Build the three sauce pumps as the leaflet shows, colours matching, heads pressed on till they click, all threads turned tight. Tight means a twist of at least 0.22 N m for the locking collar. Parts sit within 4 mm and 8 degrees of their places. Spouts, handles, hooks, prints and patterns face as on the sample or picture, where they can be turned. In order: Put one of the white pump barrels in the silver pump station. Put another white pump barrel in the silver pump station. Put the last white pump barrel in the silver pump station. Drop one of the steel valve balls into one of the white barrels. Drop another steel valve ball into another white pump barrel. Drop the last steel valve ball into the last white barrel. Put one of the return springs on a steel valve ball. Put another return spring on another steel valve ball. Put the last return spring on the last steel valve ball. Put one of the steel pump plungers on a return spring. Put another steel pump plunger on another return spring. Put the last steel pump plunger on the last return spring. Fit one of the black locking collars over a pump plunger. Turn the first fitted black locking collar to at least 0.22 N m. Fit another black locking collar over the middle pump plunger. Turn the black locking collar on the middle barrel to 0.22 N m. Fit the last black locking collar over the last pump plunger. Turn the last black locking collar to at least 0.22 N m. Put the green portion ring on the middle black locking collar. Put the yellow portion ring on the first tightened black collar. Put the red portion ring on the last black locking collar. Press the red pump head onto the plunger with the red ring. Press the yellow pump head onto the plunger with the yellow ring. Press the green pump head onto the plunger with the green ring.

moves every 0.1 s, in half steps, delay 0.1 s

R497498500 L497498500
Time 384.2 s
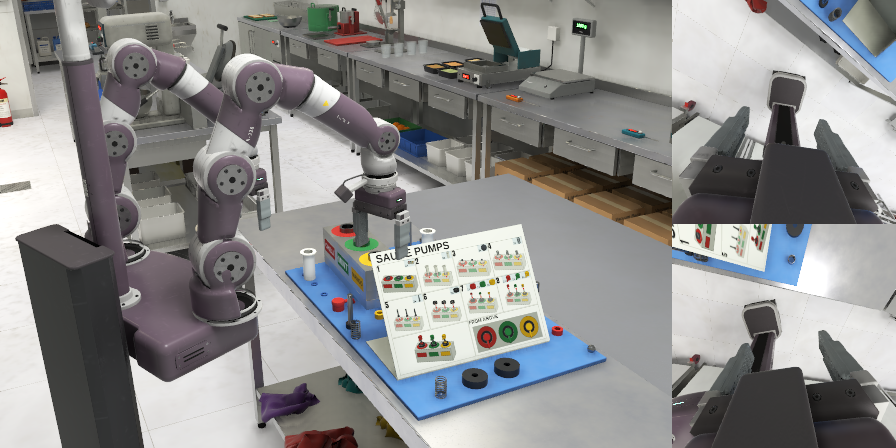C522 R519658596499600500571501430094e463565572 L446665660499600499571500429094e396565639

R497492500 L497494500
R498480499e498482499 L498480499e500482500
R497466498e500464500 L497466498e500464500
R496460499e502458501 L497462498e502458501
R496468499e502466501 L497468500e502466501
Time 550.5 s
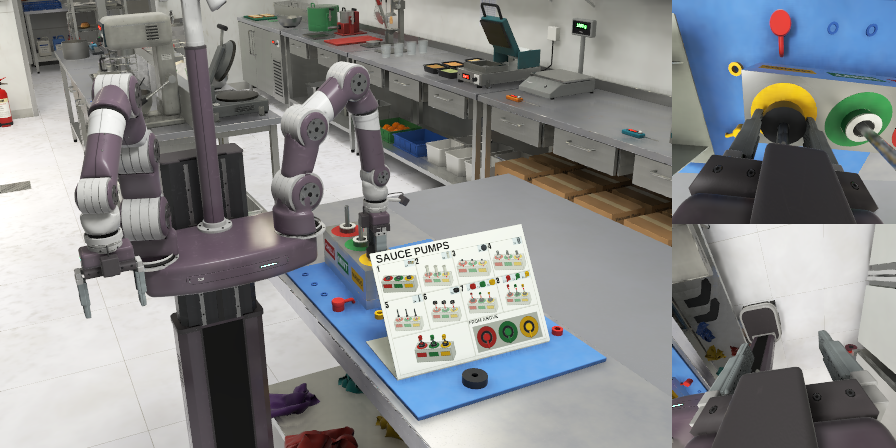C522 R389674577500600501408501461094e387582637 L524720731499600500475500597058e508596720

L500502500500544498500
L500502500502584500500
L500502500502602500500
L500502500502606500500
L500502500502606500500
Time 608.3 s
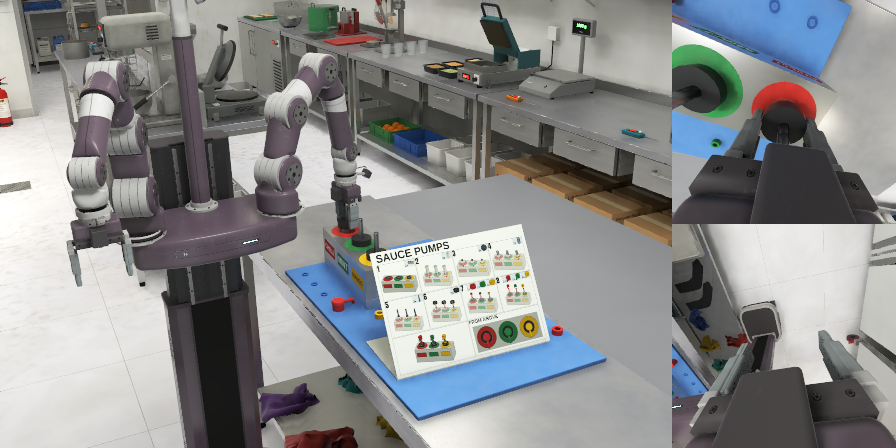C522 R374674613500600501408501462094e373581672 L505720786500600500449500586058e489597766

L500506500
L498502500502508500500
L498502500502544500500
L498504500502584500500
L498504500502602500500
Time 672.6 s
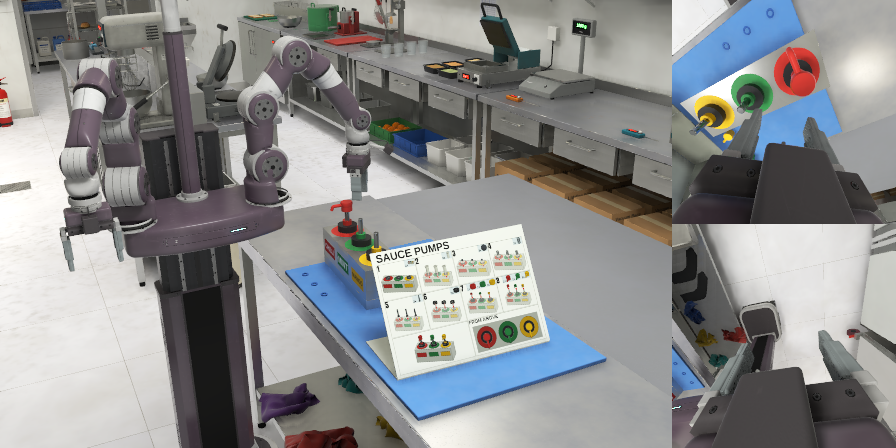C522 R364675632500600501408501462094e363582692 L517694775499600501531500595061e474585758

L573548431498518500500e576534484
L571552431498518498503
L570554431498518498500
L568556431498518498500
L566558430498518498500
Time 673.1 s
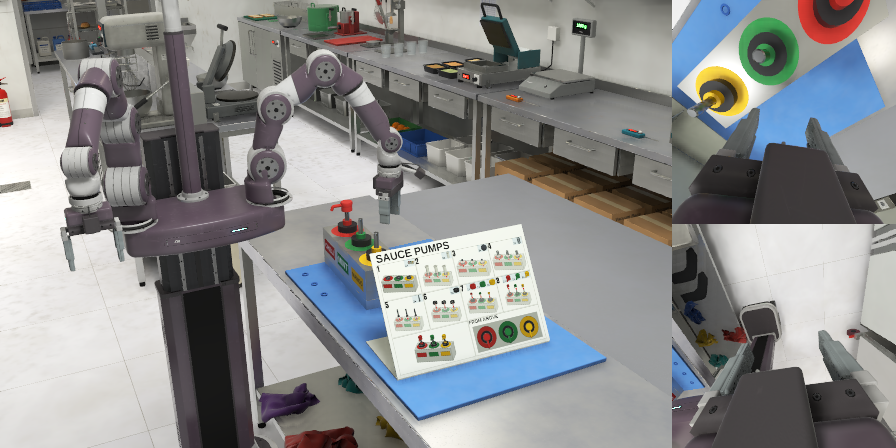C522 R364674632500600501408501462094e363582692 L537706757498600501546500589068e495595753

L564558430498518498500
L560558428498518498500
L556558425498518498500
L550560423498518498500
L542562420498518498500
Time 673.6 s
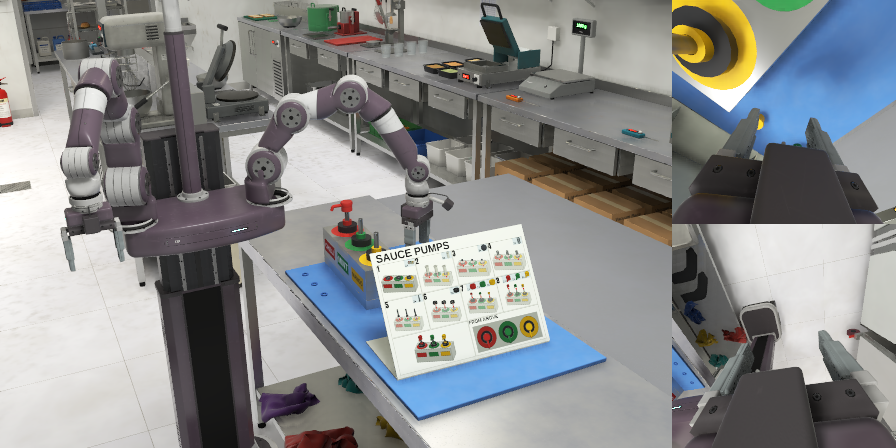C522 R365674632500600501408501462094e363582692 L554722738498600501560501580068e511611743

L531560419498520498500
L520556424498518498500
L512542439498514496500
L506528460498510498500
L500512480500506498500
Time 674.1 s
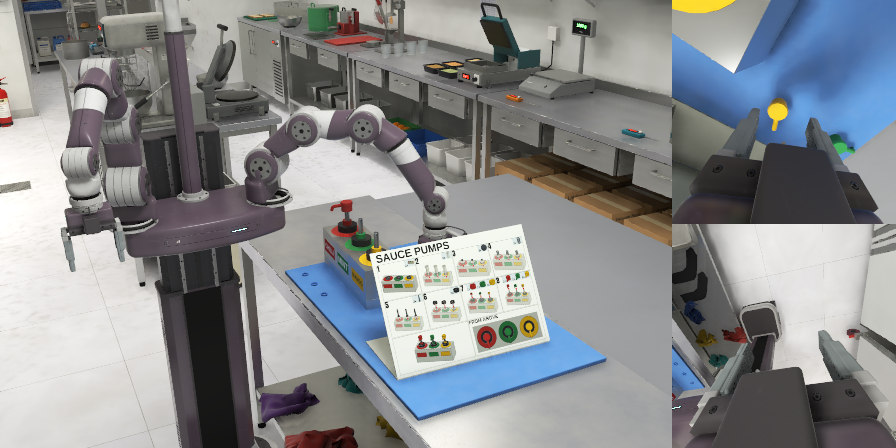C522 R365675632500600501408501462094e363582692 L562737718499600501572500569068e519627730

L498502496
hold
L498498502498500500500
hold
hold
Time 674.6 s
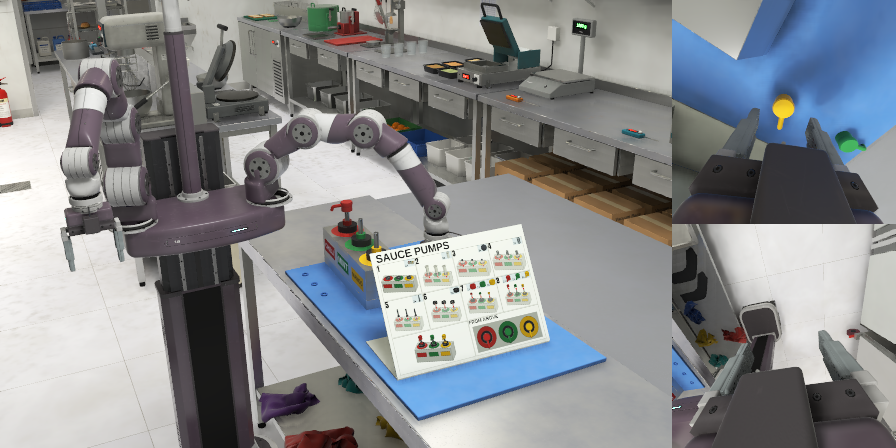C522 R365675632500600501408501462094e363582692 L563739715499600501574500567068e519629729

hold
hold
L496498502
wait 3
L496510502
L494524503
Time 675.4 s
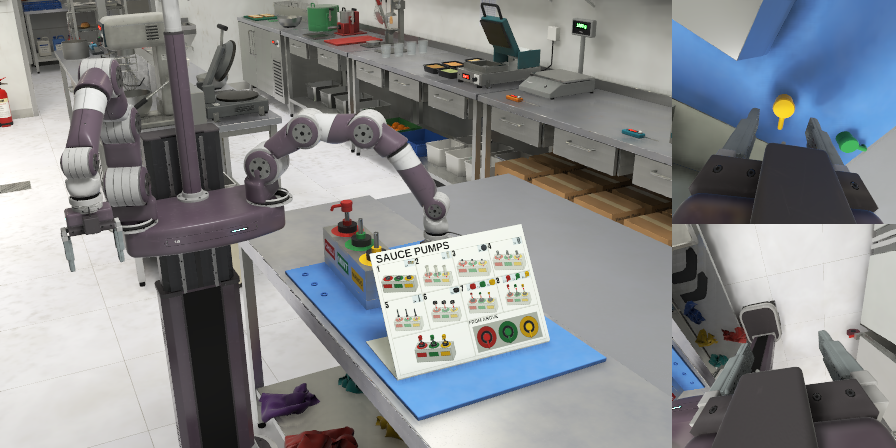C522 R365675632500600501408501462094e363582692 L563739715499600500574500567068e519629729

L494540503
L496546502
L496542502
L496528502
L496514502
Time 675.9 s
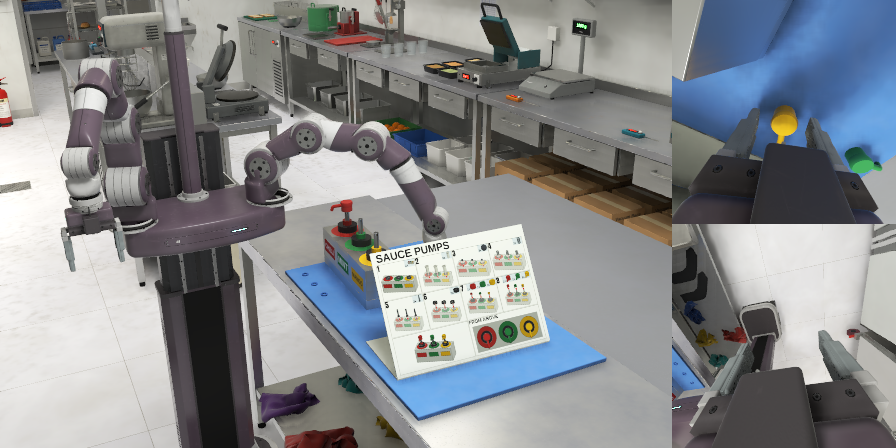C522 R365675632500600501408501462094e363582692 L562751715499600500574501567068e521637728

L498502502
hold
L498496502500500500460
L498498500500500500460
L498498500500500500470
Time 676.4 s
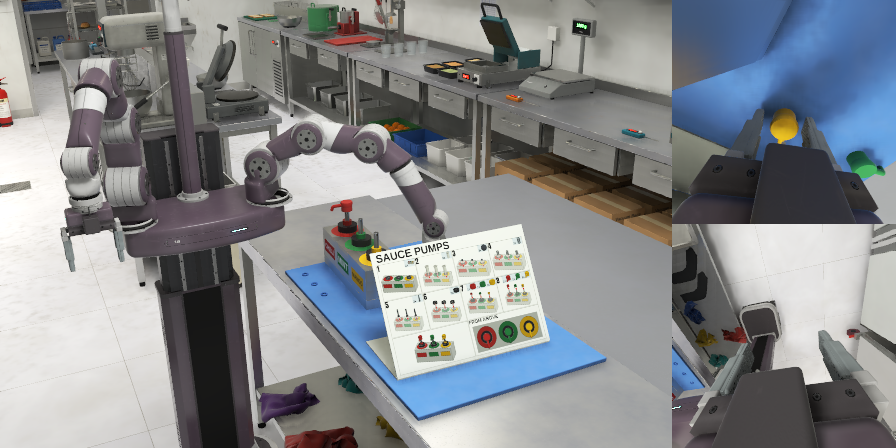C522 R365675632500600501408501462094e363582692 L562752716499600500574500567041e522639728

hold
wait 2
L498480502500516498500
L498456502500534498500
L494428503500554500500
L487408507500568500500
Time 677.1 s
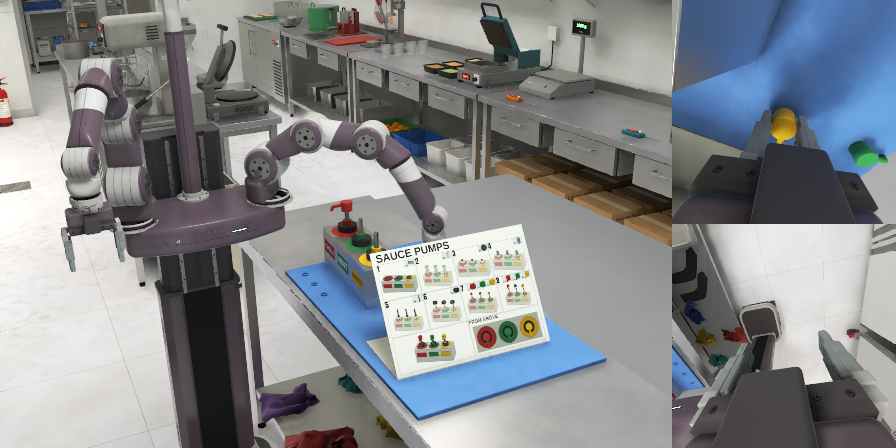C522 R365675632500600501408501462094e363582692 L562748716500600501582500558036e521635728

L478398514500574500500
L468398519502574502500
L457400524502574502500
L449404529502576502500
L442410534502576502500
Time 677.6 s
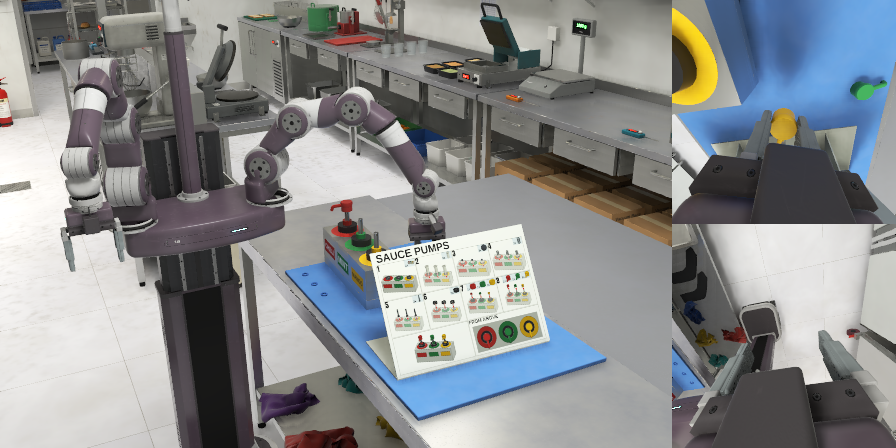C522 R365675632500600501408501462094e363582692 L556722719501600500600499494036e510612732

L438414536500574502500
L432418535500574502500
L424428536502576502500
L415452529502576504500
L413476521502572504500
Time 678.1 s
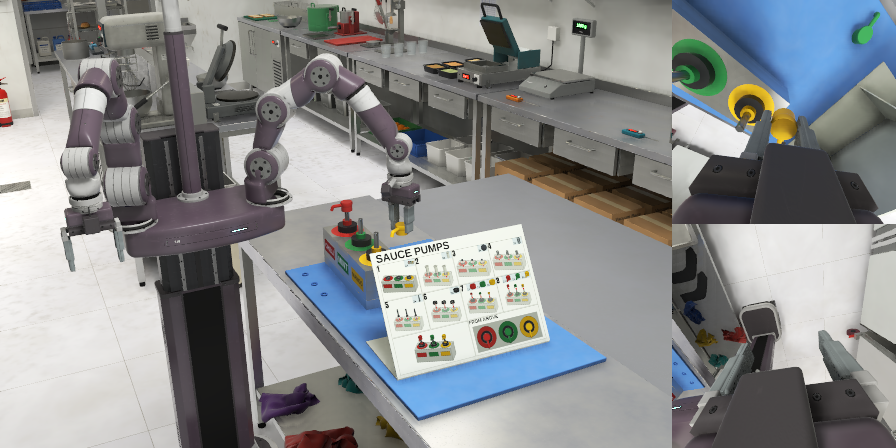C522 R365675632500600501408501462094e363582692 L539700728502600499571498430036e491592740

L430496513502558502500
L453506505502542502500
L476506502500524502500
L492502501
hold
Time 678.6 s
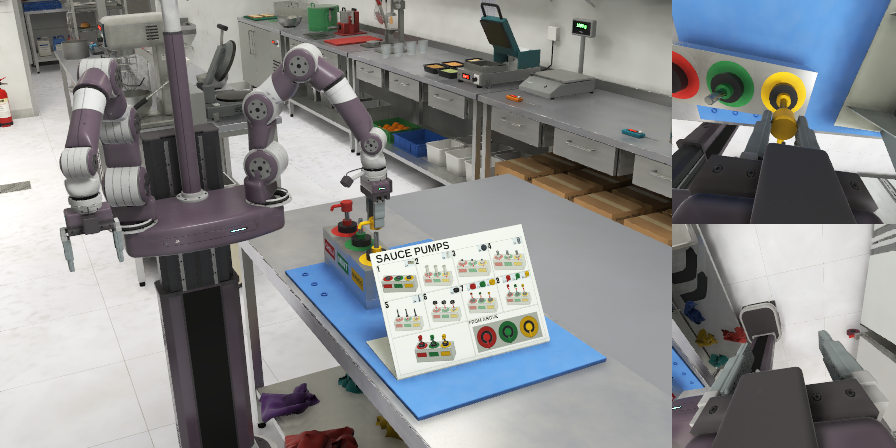C522 R364675632500600501408501462094e363582692 L523698731500600500531500405036e480587742

hold
hold
hold
L500498500
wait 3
L500508502
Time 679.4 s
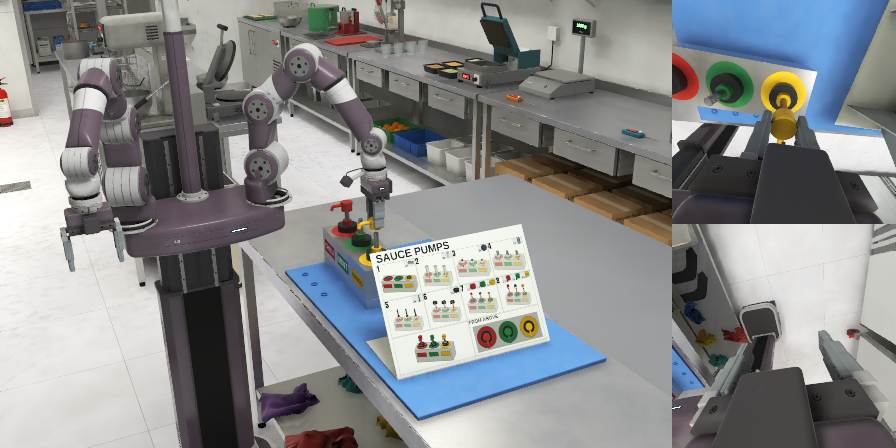C522 R364675632500600501408501462094e363582692 L523698731500600499531499405036e480587742

L500514502
L498516502
L498514502
L498512502
L498510502
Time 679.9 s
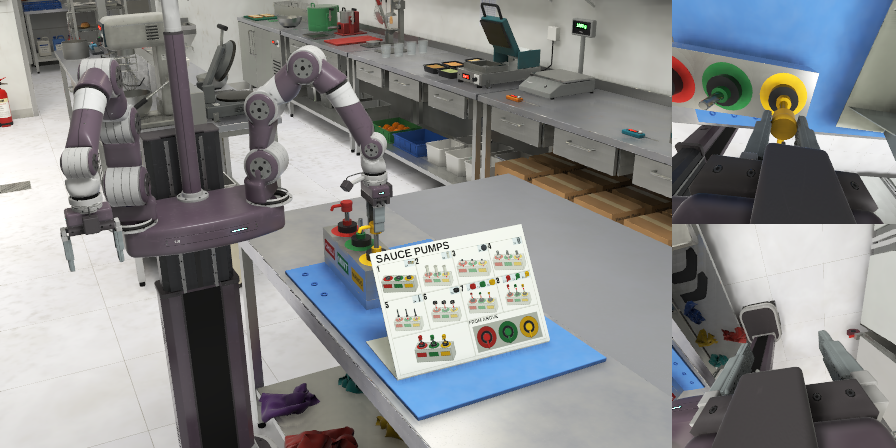C522 R364675632500600501408501462094e363582692 L523702731500600499531499405036e483589742

L500506502
hold
hold
hold
L498506500
L498510500
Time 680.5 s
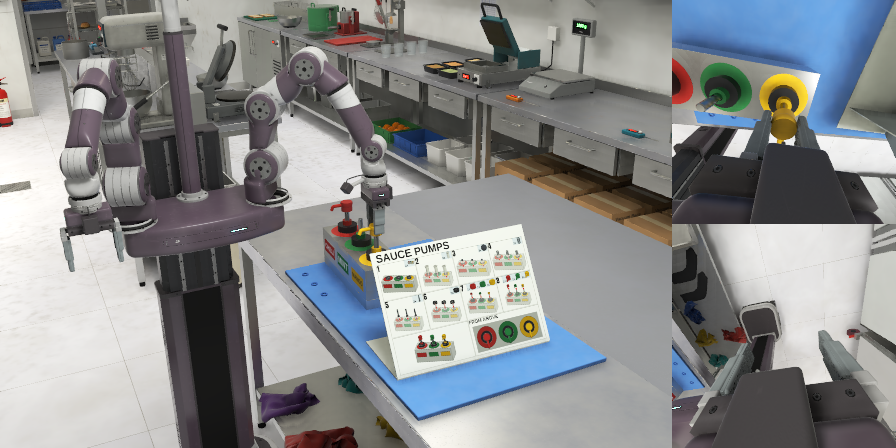C522 R364675632500600501408501462094e363582692 L523703731500600499531499405036e484589741

L498516502
L498516502
L498518500
L498522500
L498524502
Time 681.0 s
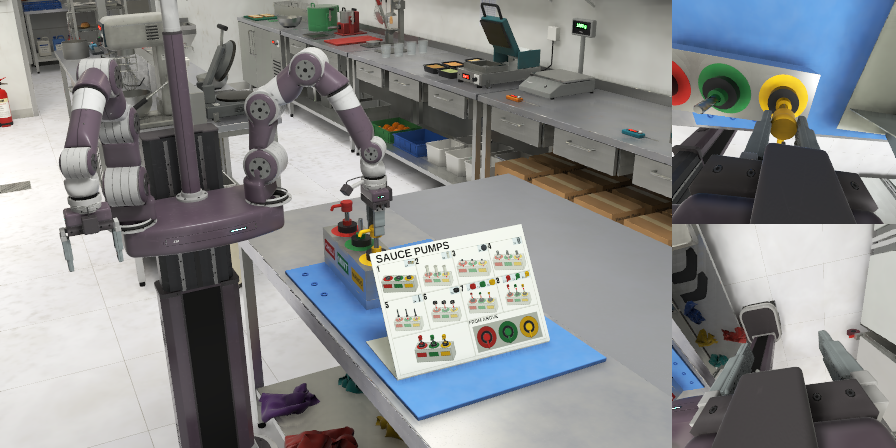C522 R364675632500600501408501462094e363582692 L523704731501600499531499405036e485590741

L498522502
L498522500
L498524500
L498526500
hold
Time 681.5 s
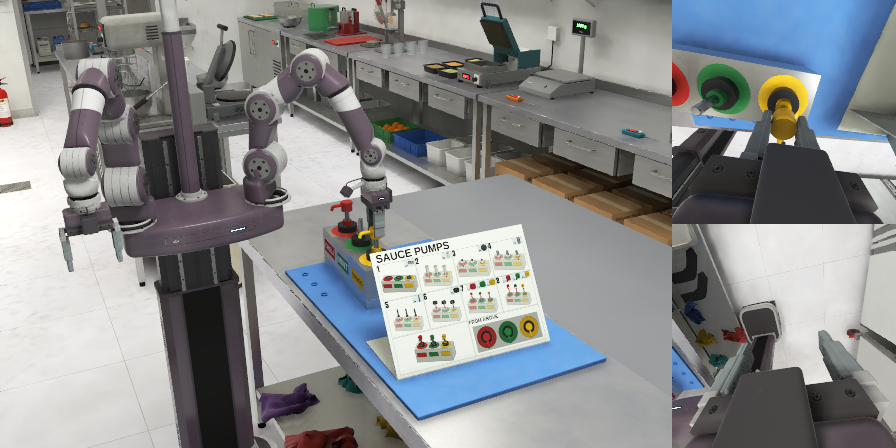C522 R364675632501600501408501462094e363582692 L523705731501600499531499405036e485591741

L498528502
hold
hold
L498514500
L498504500502500504518
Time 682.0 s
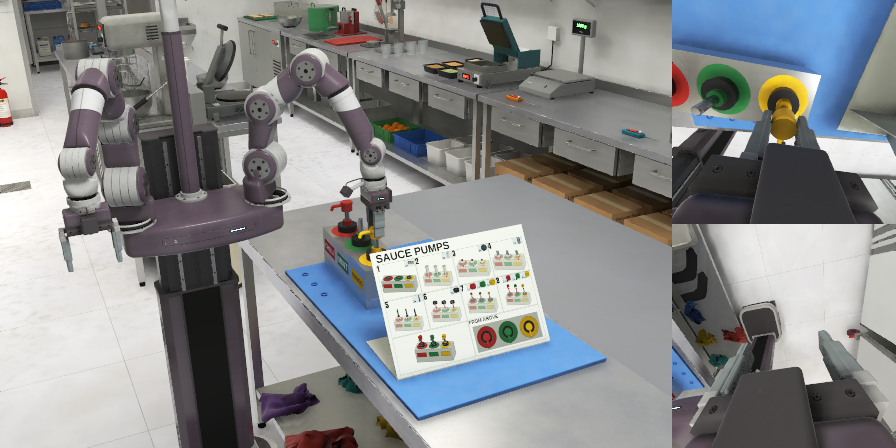C522 R363675632501600501408501462094e363582692 L523705731501600499531499405036e485591741

L498498500
L500490500500500500500
L498476502
L496466504500500500503
L504450504
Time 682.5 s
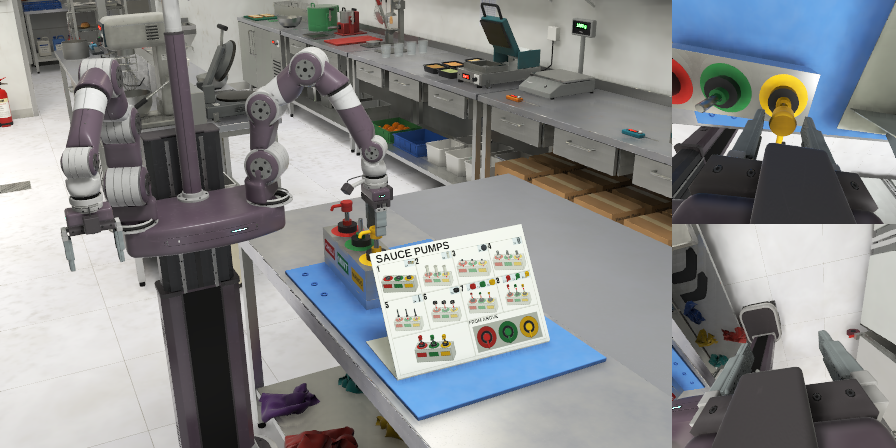C522 R365674632500600501408501462094e363582692 L523702731500600500531500405057e484590741

L517444510500500500511
L538478522
L555520532
L555546534
L543554531
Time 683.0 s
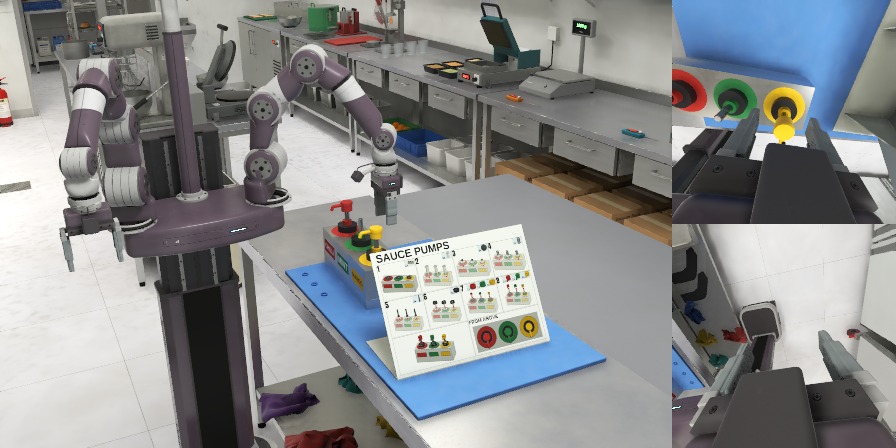C522 R364675632500600501408501462094e363582692 L532698736499600500531500405068e484588744

L528544523
L514528516
L503514508502500498500
hold
L498500500
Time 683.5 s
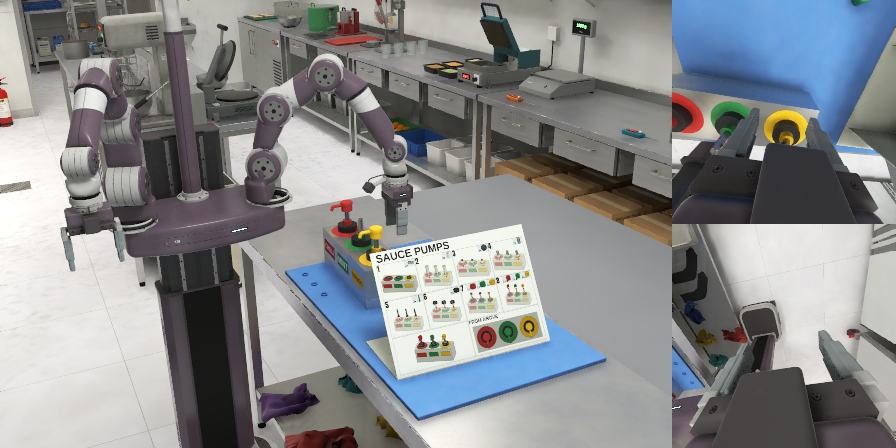C522 R364675632500600501408501462094e363582692 L538706741499600500531501405068e494595745

hold
B501500500
B508500500
B521500500
B535500501
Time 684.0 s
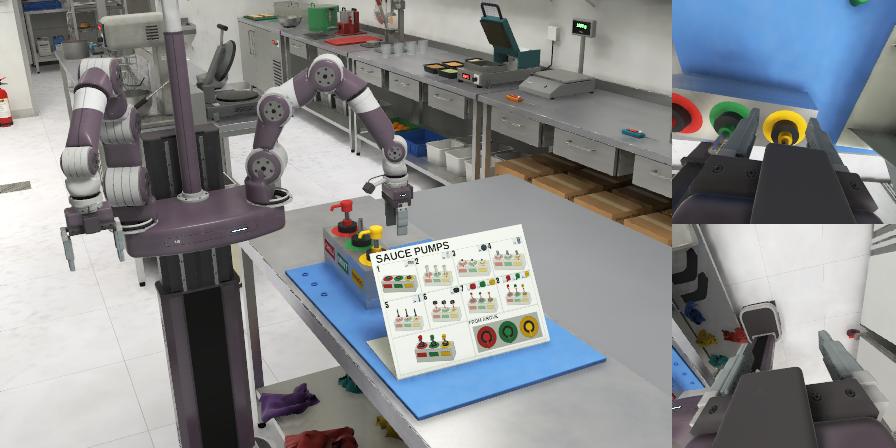C522 R365674631500600501408501462094e364582691 L539706739500600500531500405068e495595744

B546500501
B553499501
B555499501
B552500501
B544500501
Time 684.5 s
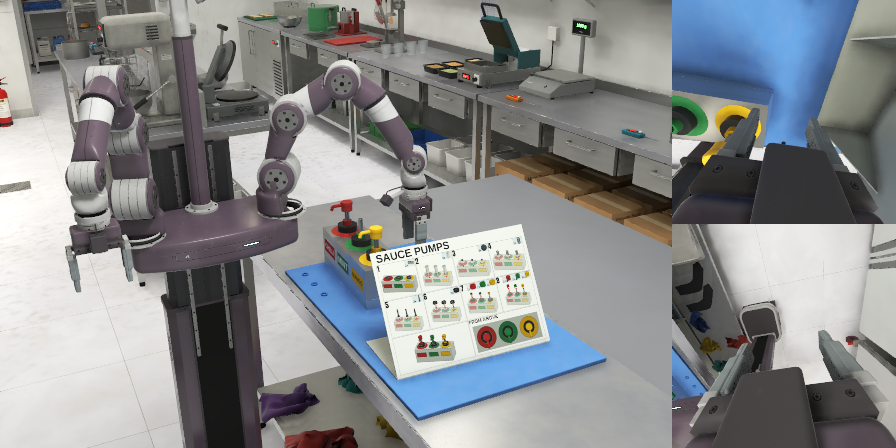C522 R376675604500600501408501461094e373582667 L549707713500600501531501405068e504595721

B532500500
B519500500
hold
hold
hold
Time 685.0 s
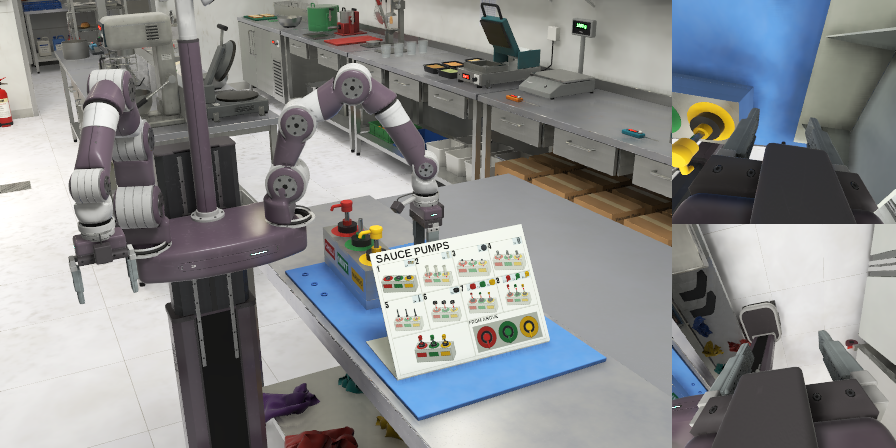C522 R381675594500600501408501461094e379582654 L554706703500600501531501405068e510595708

hold
hold
hold
hold
hold
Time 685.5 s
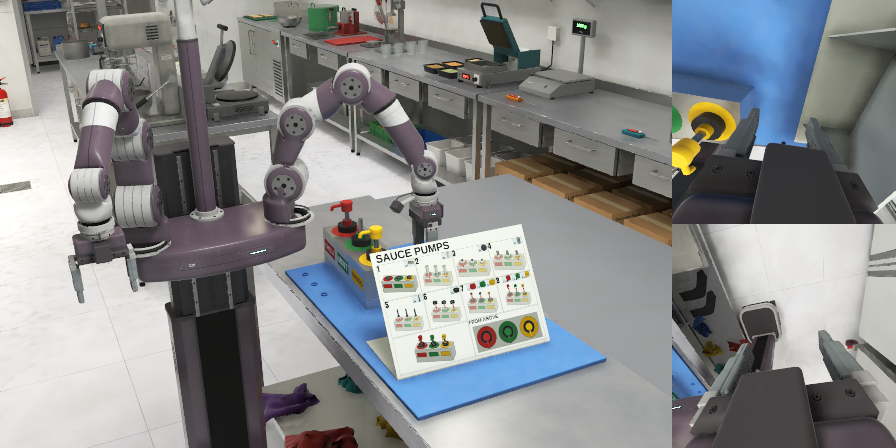C522 R381675594500600501408501461094e379582654 L554706703500600501531501405068e510595708

hold
R498502504 L498502502
R498512500e500512500 L498510500e500512500
R498520500e500522500 L498518500e498522500
R498518500e500522502 L498518500e498520500
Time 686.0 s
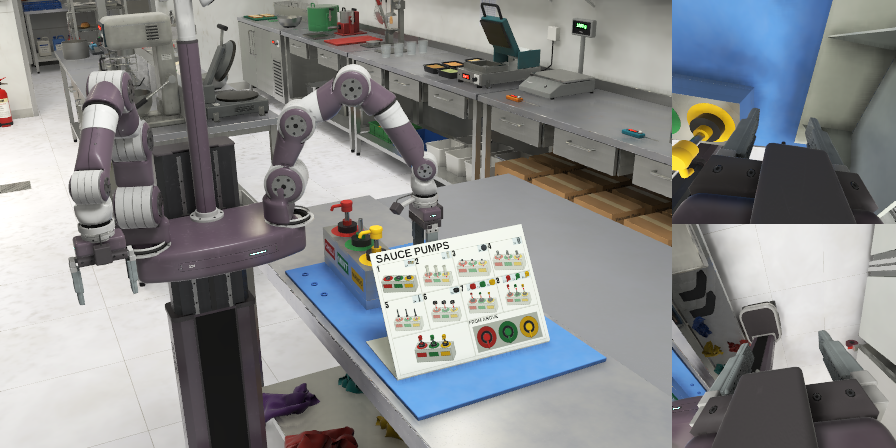C522 R381677594500600501408501461094e379583654 L554708703500600501531501405068e510596707

hold
hold
hold
hold
hold
L511506507
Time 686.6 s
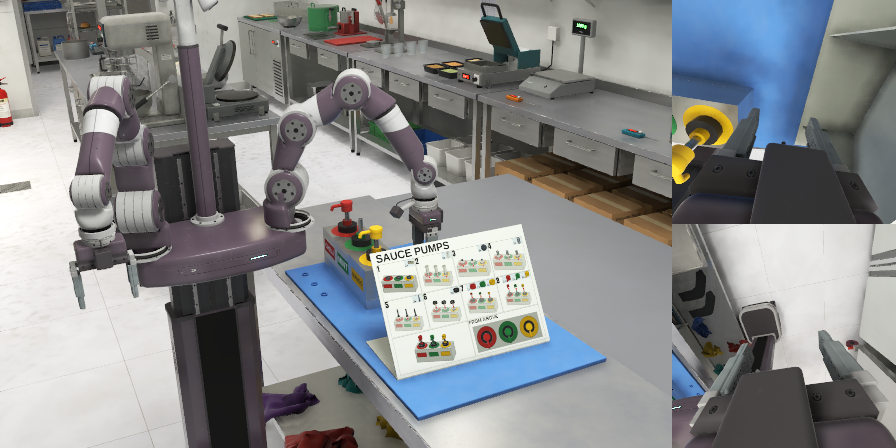C522 R380678594500600501408501461094e379586654 L554710703500600501531501405068e510599708

L526516517
L543528529
L558538537
L568546542
L574548544
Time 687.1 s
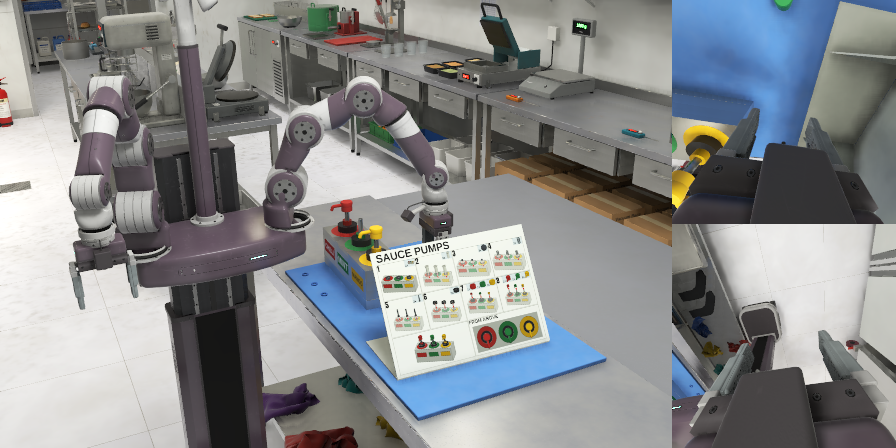C522 R380678594500600501408501461094e379586654 L563716709499600500531501405068e519605710

L573548546
L573548546
L573548546
L574548544
L570544542
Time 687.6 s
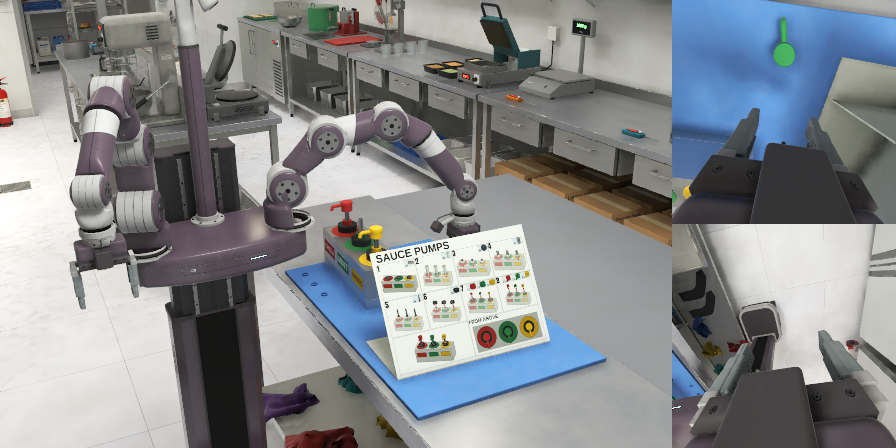C522 R381678594500600501408501461094e379586654 L583730721499600500531501405068e534624717

L562540537
L545530529
L530518519
L515506510
hold
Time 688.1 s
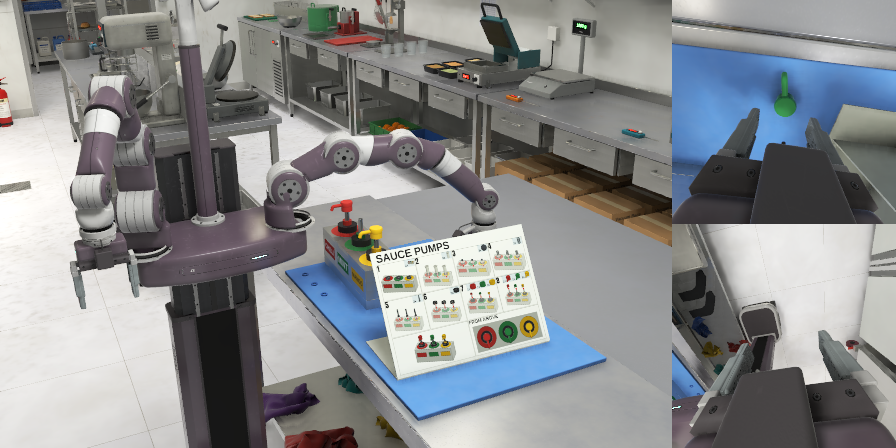C522 R381678594500600501408501461094e379586654 L598740729499600500531500405068e542643722

hold
hold
L498512500
L498526498
L498538498
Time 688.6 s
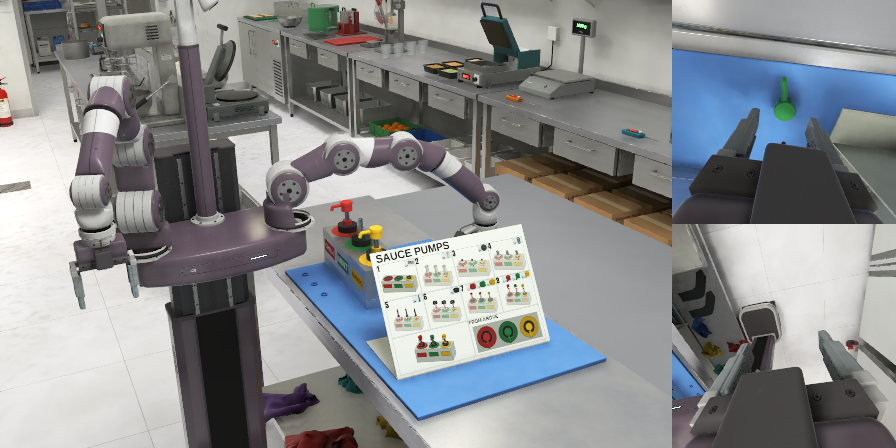C522 R380678594500600501408501461094e379586654 L598741729500600500531500405068e542644722

L498544498
L498540500
L498526500
L498512500
hold
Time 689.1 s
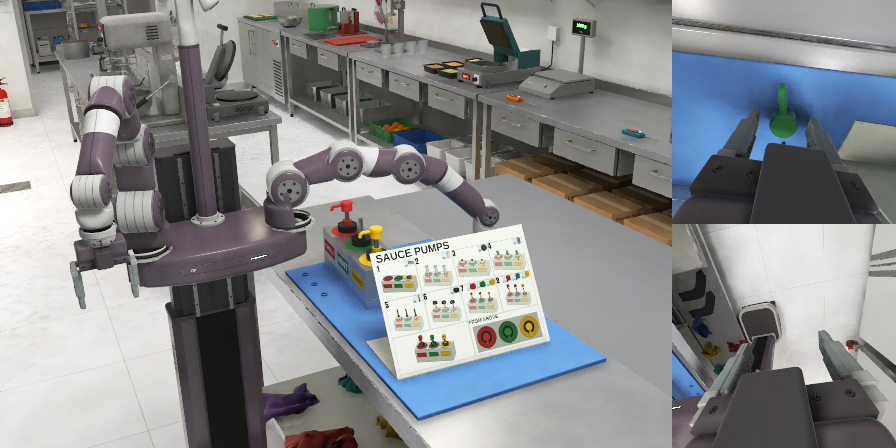C522 R381678594500600501408501461094e379586654 L599752729499600500531501405068e543653722

hold
L496498502498500500460
L498498502498500500460
L498498500500500500470
hold
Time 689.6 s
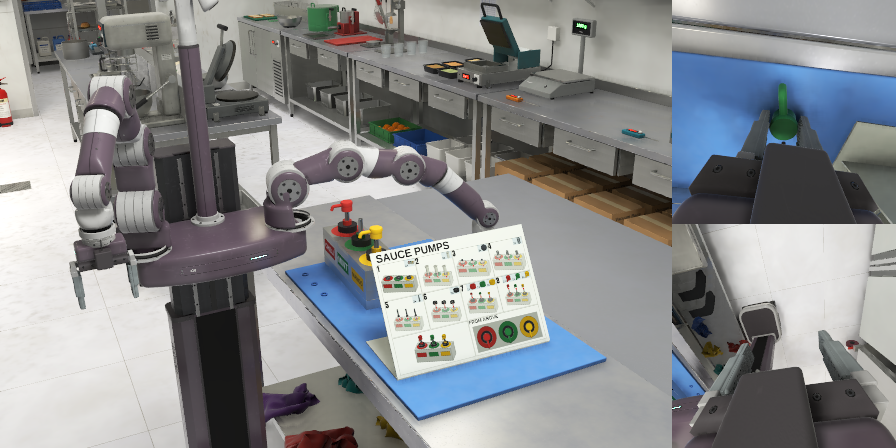C522 R381678594500600501408501461094e379586654 L599752729500600500531500405036e543653722

hold
hold
hold
L498478502500484498500
L492458503500464498500
L473440509500446500500
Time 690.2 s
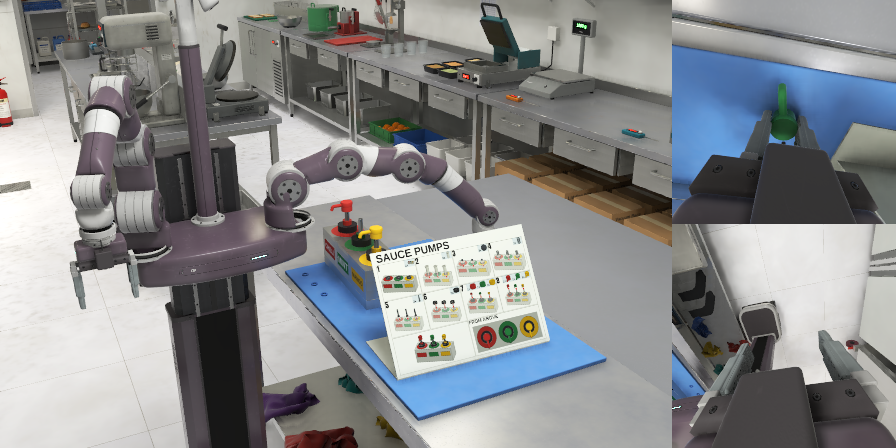C522 R381678594500600501408501461094e379586654 L599749729501600500539500408035e543652722

L450430515500430502500
L431426521498424502500
L419430523498424500500
L413434527500422502500
L413436527500422502500
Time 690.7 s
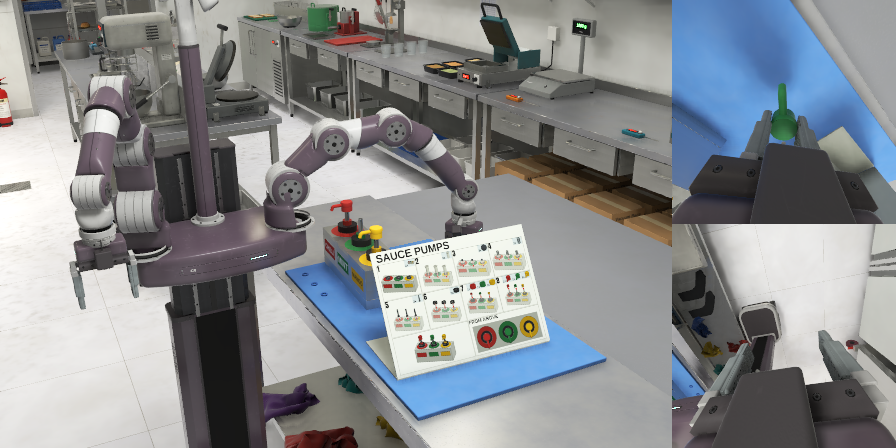C522 R381678594500600501408500461094e379586654 L583732734501600500588499452035e535628725

L413438527500422502500
R498500500 L413440527498422502500
L411440527498422502500
L410440528500422502500
L410440528500422502500
